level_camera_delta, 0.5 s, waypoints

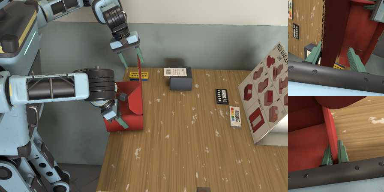R -89 877 1039, 53 85 1, 3 -1 -100, 10. L -50 651 1171, 34 94 -1, -94 34 4, 60. Base. Camera 917, -1 58 82, 100 1 0

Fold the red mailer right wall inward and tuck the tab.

R500500500499500500496 L500500500500500500499
